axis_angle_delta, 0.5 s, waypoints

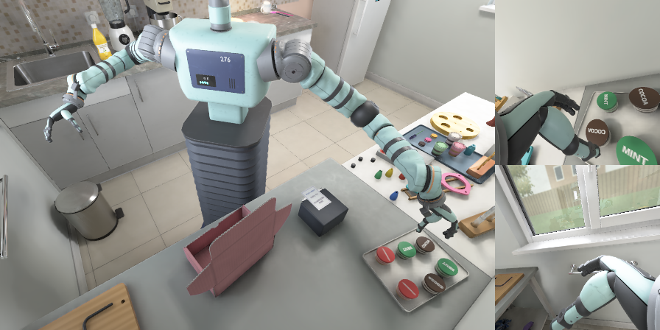R 290 -494 239, 63 53 -57, 61 -79 -5, 81, tips 13 -10 103, 18 89 104, 3 90 105. L 288 734 96, 18 -1 -98, 3 -100 1, 64, tips 13 -1 104, 18 -78 105, 4 -78 105. Base. Camera 797 287 775, -68 -17 -71, -24 97 0

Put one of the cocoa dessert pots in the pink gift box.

right position: 0.1 -0.1 -0.1; rotation: -0.74 0.49 -0.46 0.1
left position: -0.3 0.6 -1.4; rotation: 0.91 0.03 0.42 0.4; gripper: 6.4; thumb: 0.0 0.0 0.1; index: 0.0 0.0 0.1; middle: 0.0 0.1 0.0
base: 0.0 0.0 0.0
